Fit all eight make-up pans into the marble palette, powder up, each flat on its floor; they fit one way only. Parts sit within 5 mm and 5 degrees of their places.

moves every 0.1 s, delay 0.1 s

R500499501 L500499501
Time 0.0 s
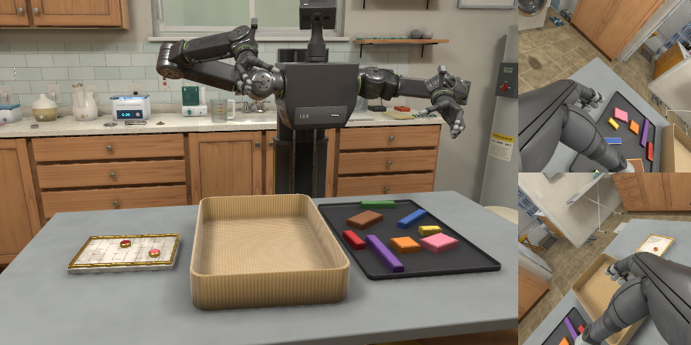C517 R504515506569541440428530437081t513490603i518589604m503589605r489590602l476588586e430507589 L624546518425533442433465566081t513510603i518411604m503411605r489410602l476412586e682536621

R500497501 L500497501
R500492501e500492500 L500492501e500493499
R499484501e500485500 L500483501e500485499
R499475502e500476500 L500474501e500477499
R499468502e501469501 L499467501e500473499
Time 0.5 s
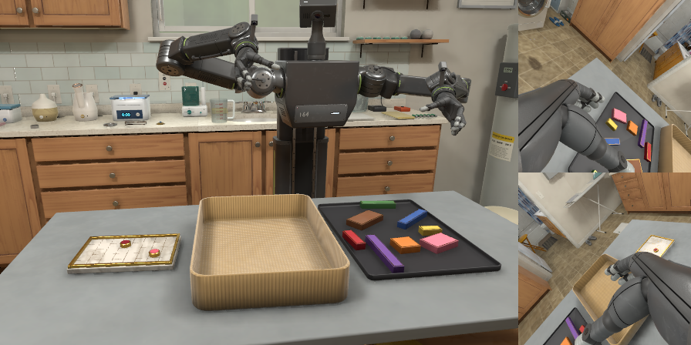C517 R504511506569541440428530437081t513490603i518589604m503589605r489590602l476588586e430503589 L624541518425533442433464565081t513510603i518411604m503411605r489410602l476412586e682532621

R500467502e501467501 L499467501e500471499
R500468501e501468500 L500469501e500471499
R500470501e501470500 L500471501e500472500
R500472501e500473500 L500473501e500473500
R500474501e500474500 L500474501e500474500
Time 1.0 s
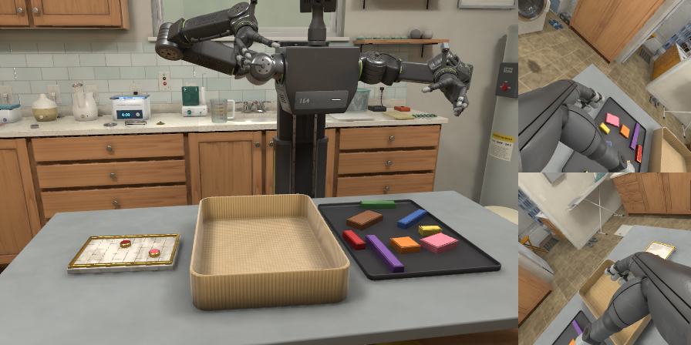C517 R504498506569541440428530437081t513490603i518589604m503589605r489590602l476588586e430489590 L624528518425533442433464566081t513510603i518411604m503411605r489410602l476412586e682520620

R500475501e500475499 L500475502e500475500
R500475501e500475500 L500475502e500475500
R500478502e500478499 L500478501e500477500
R500484502e499483498 L500484501e500479500
Re499490498
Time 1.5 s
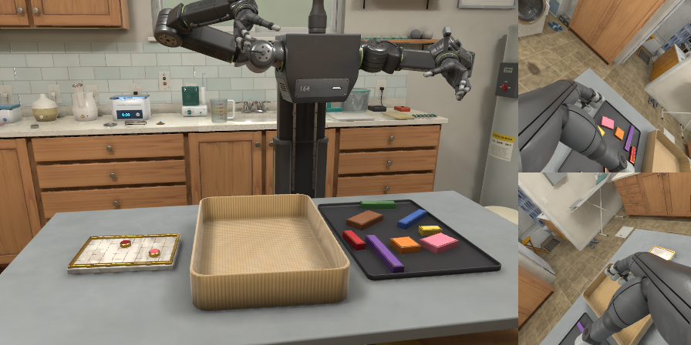C517 R504488506569541440428530437081t513490603i518589604m503589605r489590602l476588586e430480589 L624519518425533442433464566081t513510603i518411604m503411605r489410602l476412586e682510621

hold
R499499501
hold
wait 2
B500499502
B500496509
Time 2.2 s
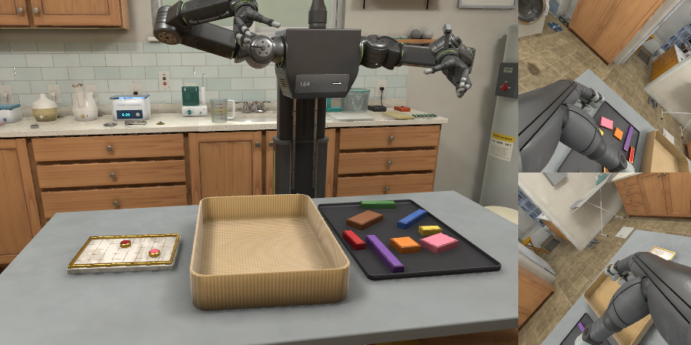C517 R504488506569541440428530437081t513490603i518589604m503589605r489590602l476588586e430479589 L624518518426533442433464565081t513510603i518411604m503411605r489410602l476412586e682508621

L499499501 B500491520
B499485532
B499480543
B500476552
B500472561
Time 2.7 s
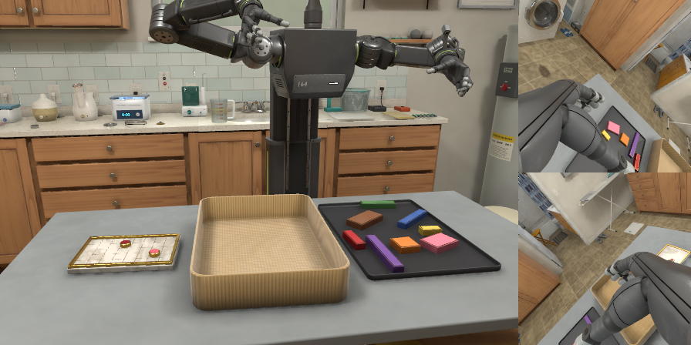C517 R512488500576541450437530428081t513490603i518589604m503589605r489590602l476588586e428479572 L630518527433533433426464557081t513510603i518411604m503411605r489410602l476412586e674508636

B500469568
B500466574
B501464578
B501463581
B501463581
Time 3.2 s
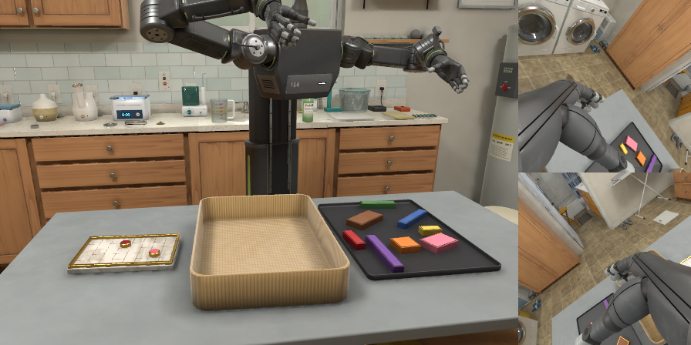C517 R530488490586541469456530415081t513490603i518589604m503589605r489590602l476588586e431479545 L638518545451533419414464537081t513510603i518411604m503411605r489410602l476412586e657508658

B500463580
B500464578
B500466574
B500469568
B500473560
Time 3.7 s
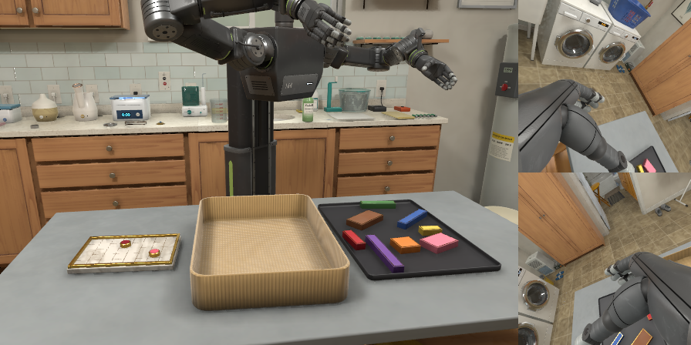C517 R554488485591541497484530406081t513490603i518589604m503589605r489590602l476588586e446479503 L641518569478533408407465509081t513510603i518411604m503411605r489410602l476412586e622508686

B500477551
B500481542
B500486531
B500491519
B499496508
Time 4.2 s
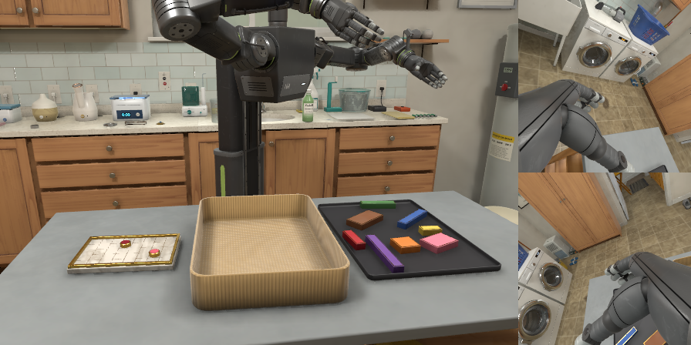C517 R566488485591541510497530405081t513490603i518589604m503589605r489590602l476588586e456479488 L640518580491533406407464496081t513510603i518411604m503411605r489410602l476412586e605508693

hold
hold
hold
hold
hold
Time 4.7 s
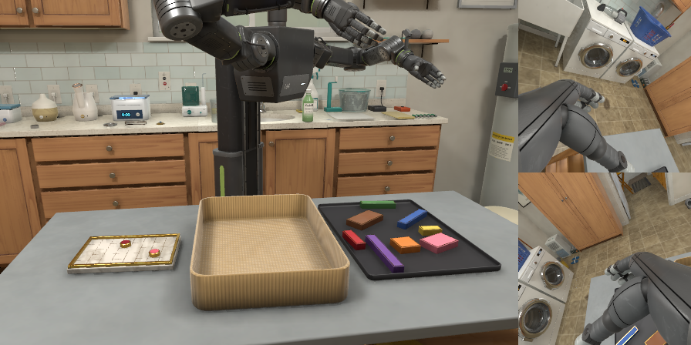C517 R567488485591541510497530405081t513490603i518589604m503589605r489590602l476588586e456479488 L640518581491533406407464496081t513510603i518411604m503411605r489410602l476412586e604508693

hold
hold
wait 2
Ri499500500m500494500r500499500
Ri497500500m500472495r500483501l501493503
Ri496500500m501453477r501456489l503469505
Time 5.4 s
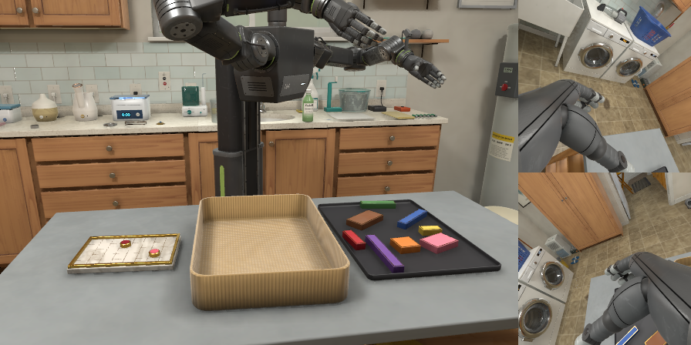C517 R567488485591541510497530405081t513490603i517589604m503586605r489589602l476588586e456479488 L640518581491533406407464496081t513510603i518411604m503411605r489410602l476412586e604508693

Ri496500500m502456463r502446464l506449489
Rm502474466r502462455l505453465
Rr501485464l504475460
Rm500498493l501494475
Rm500499495r500500496l500501491
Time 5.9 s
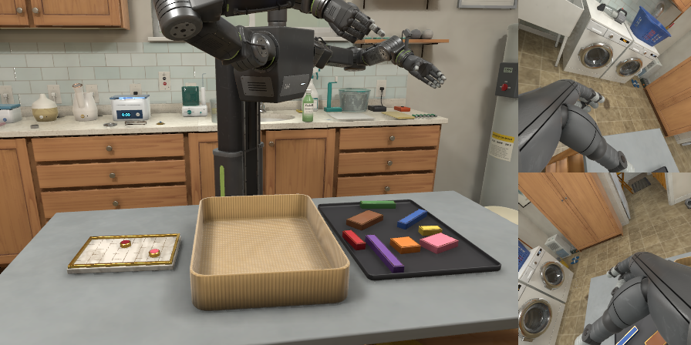C517 R567488485591541510497530405060t513489603i513588604m505537567r491533559l482532555e456479488 L640518581491533406407464496081t513510603i518411604m503411605r489410602l476412586e604508693

Rm500500496r500500498
R500501502503499499500l500501498
R504504505511498495500
R509508511524497490500l500500499
R515510516539496483500
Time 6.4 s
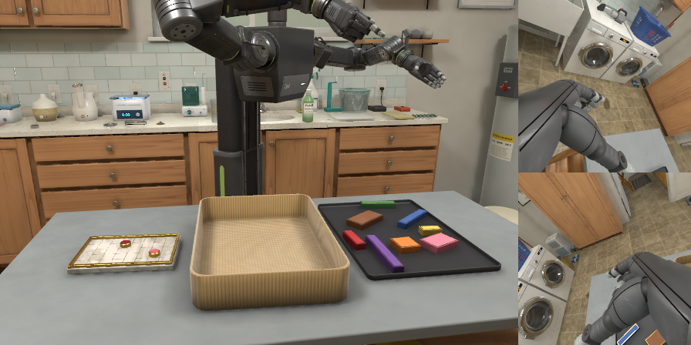C517 R568488486592537514499536407060t513489603i513588604m505537563r491533555l482533551e456482486 L640518581491533406407464496081t513510603i518411604m503411605r489410602l476412586e604508693

R520509521555494478500
R523504524570494472500
R523495521586495468500e511567491
R521487512600496466500e516579495
R517481495613496465500e521588502
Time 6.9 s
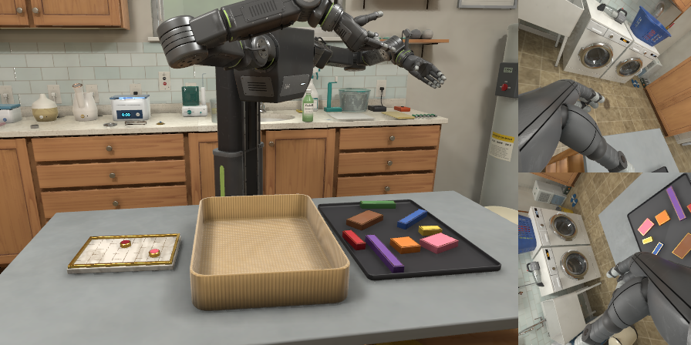C517 R577488495594479528529592473060t513489603i513588604m505537562r491533555l482533550e460505482 L640518581491533406407464496081t513510603i518411604m503411605r489410602l476412586e604508693

R513483472624495465500e525593511
R509497448633495465500
R507523428638495466500
R508556420641495467500
R511592426640496468500
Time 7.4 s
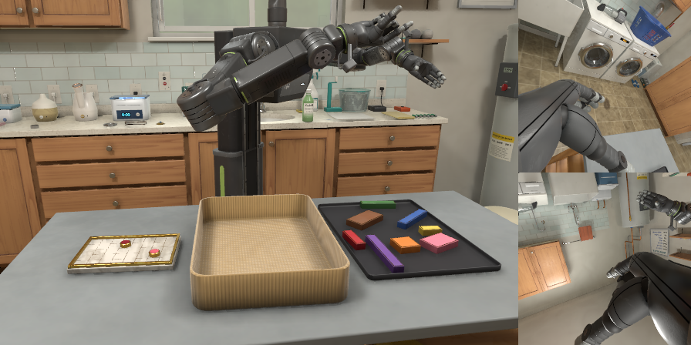C517 R581486475571456445555486582060t513489603i513588604m505537562r491533555l482533550e472542491 L640518581491533406407464496081t513510603i518411604m503411605r489410602l476412586e604508693

R517624445637498469500e540576562
R522645472630502472500e541565567
R526651503621506477500e540552567
R527644532610508485500e539540563
R525624548593510493500e535528554
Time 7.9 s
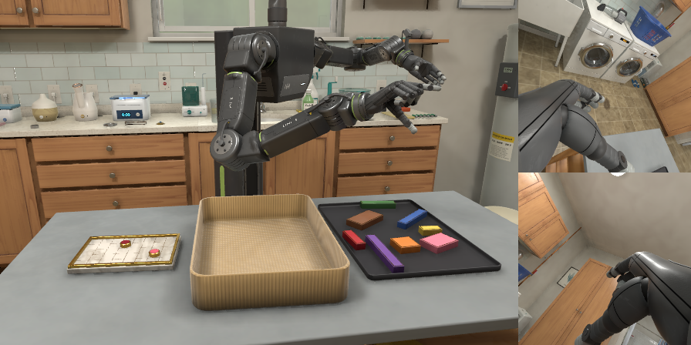C517 R590542459573551456524419447060t513489603i513588604m505537562r491533555l482533550e487569517 L640518581491533406407464496081t513510603i518411604m503411605r489410602l476412586e604508693

R519597551573509500500e531518541
R513568543553508504500e526510528
R507545533536505506500
R504526521522503505500
R501513511
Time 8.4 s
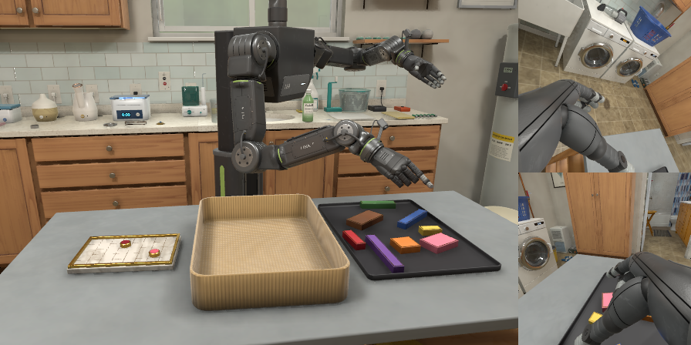C517 R597578478572570505514493401060t513489603i513588604m505537562r491533555l482533550e497574530 L640518581491533406407464496081t513510603i518411604m503411605r489410602l476412586e604508693

hold
R499501501501500501500
hold
hold
hold
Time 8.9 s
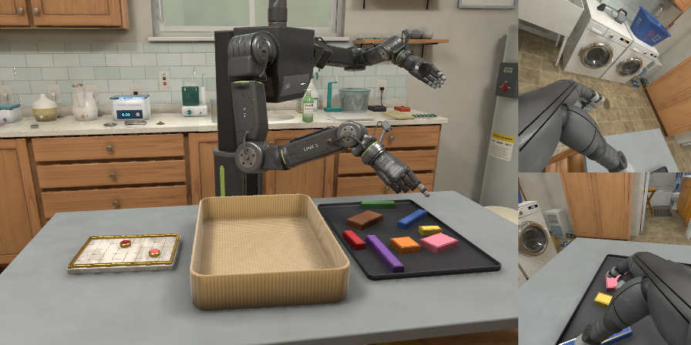C517 R597580480570571509513500401060t513489603i513588604m505537562r491533555l482533550e498574531 L640518581491533406407464496081t513510603i518411604m503411605r489410602l476412586e604508693

hold
R498499500
R497498500
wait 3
R501503495500501500500t500502501i500498501
R503507491500502500500t500507501i500492501
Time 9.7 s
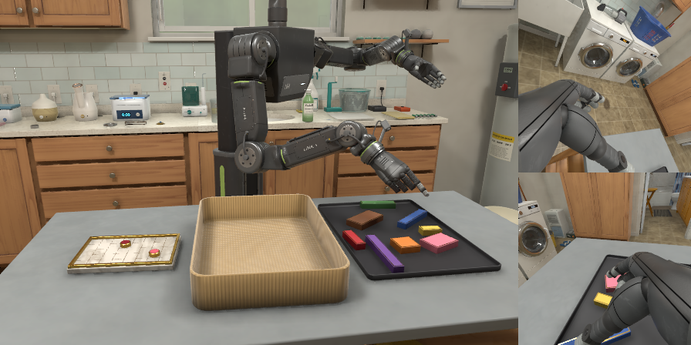C517 R597580480570571509513500401060t513489603i513588604m505537562r491533555l482533550e498574530 L640518581491533406407464496081t513510603i518411604m503411605r489410602l476412586e604508693

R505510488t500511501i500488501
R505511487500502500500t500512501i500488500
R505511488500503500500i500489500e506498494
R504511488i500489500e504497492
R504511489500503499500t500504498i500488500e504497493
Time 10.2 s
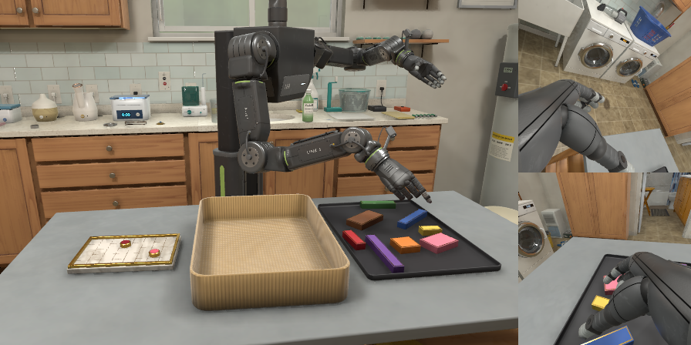C517 R599584476570571508511500401040t513503606i513573605m505537562r491533555l482533550e500573529 L640518581491533406407464496081t513510603i518411604m503411605r489410602l476412586e604508693

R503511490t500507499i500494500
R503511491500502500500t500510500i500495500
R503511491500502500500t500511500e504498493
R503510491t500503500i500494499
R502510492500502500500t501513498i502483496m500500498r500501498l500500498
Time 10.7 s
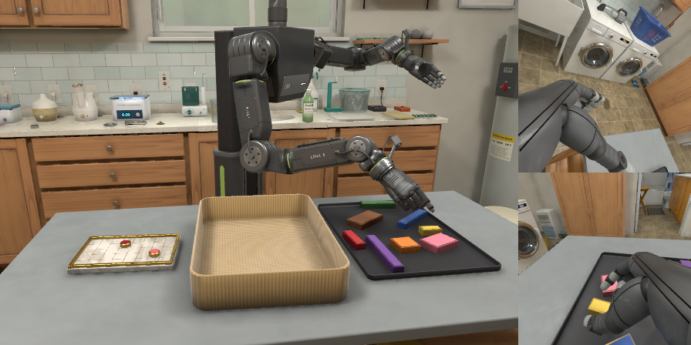C517 R601589471571571505507500400023t513514605i513562606m505537562r491533555l482533550e502572526 L640518581491533406407464496081t513510603i518411604m503411605r489410602l476412586e604508693

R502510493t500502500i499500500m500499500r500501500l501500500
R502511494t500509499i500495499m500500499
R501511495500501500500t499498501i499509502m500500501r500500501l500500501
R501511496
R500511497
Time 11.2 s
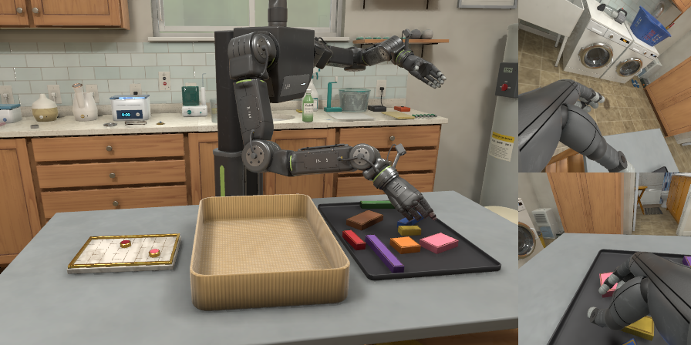C517 R602594468571571504506500400014t513520604i513556605m505537562r492534555l482533550e504572526 L640518581491533406407464496081t513510603i518411604m503411605r489410602l476412586e604508693

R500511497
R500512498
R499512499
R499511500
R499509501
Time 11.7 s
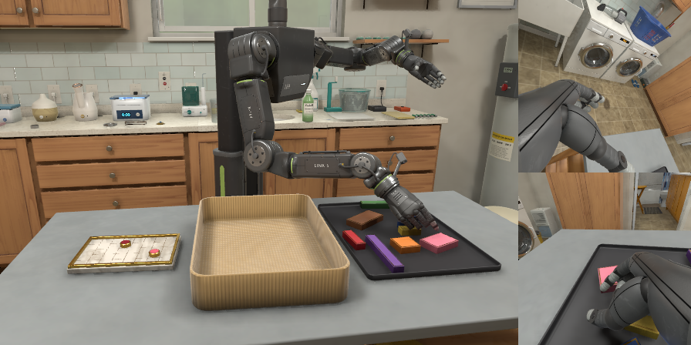C517 R603599467571571504505500400018t513518605i513560606m505537562r492534555l482533550e504572526 L640518581491533406407464496081t513510603i518411604m503411605r489410602l476412586e604508693

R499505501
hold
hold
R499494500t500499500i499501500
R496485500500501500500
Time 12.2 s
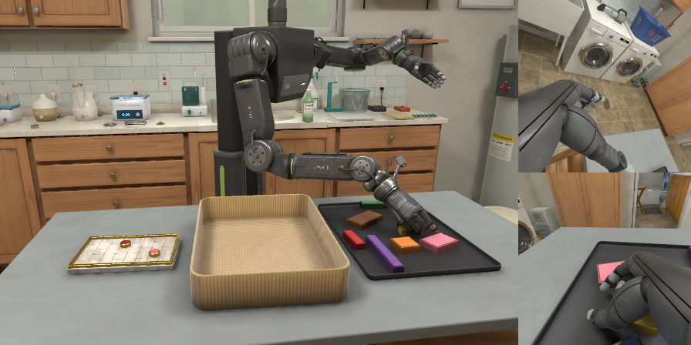C517 R603600467570571504505500400018t513518605i513560606m505537562r492534555l482533550e505572526 L640518581491533406407464496081t513510603i518411604m503411605r489410602l476412586e604508693

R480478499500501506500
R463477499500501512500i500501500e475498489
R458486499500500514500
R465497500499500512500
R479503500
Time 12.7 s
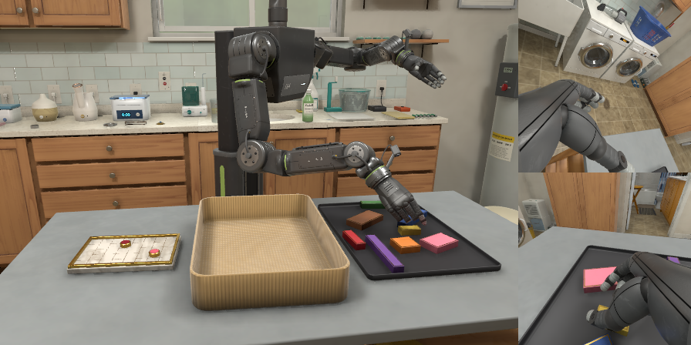C517 R592594467561579503504500400019t513517605i513562606m505537562r492534555l482533550e496572524 L640518581491533406407464496081t513510603i518411604m503411605r489410602l476412586e604508694

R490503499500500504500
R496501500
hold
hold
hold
